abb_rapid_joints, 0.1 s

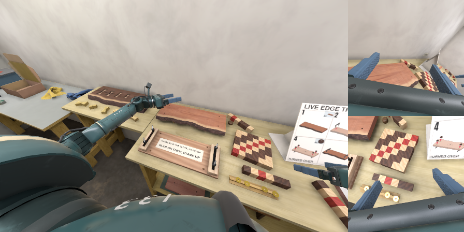R joints 5 37 16 115 -124 87 -17, 466 -355 172, 57 28 -77, 44 -90 -1, 110. L joints 34 44 -32 76 -43 34 -65, 634 240 220, 70 -72 -3, -67 -66 35, 110. Torso joints 479. Base. Camera 107 32 575, 70 28 -66, 38 -93 0
T_ROB_R: MoveAbsJ [5.5,37.3,15.6,115.4,-123.8,87.2,-17.2], vmax, fine, tool0;
T_ROB_R: g_MoveTo 110.0;
T_ROB_L: MoveAbsJ [33.9,43.9,-32.0,76.3,-43.0,34.1,-65.1], vmax, fine, tool0;
T_ROB_L: g_MoveTo 110.0;
Set_torso [479.1];
Set_base [0.0,0.0,0.0];

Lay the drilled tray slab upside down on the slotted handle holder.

T_ROB_R: MoveAbsJ [5.3,37.2,15.6,115.4,-123.9,87.0,-17.3], vmax, fine, tool0;
T_ROB_L: MoveAbsJ [33.0,41.2,-34.6,80.7,-38.8,19.0,-59.6], vmax, fine, tool0;
Set_torso [480.5];
Set_base [0.1,0.2,0.0];
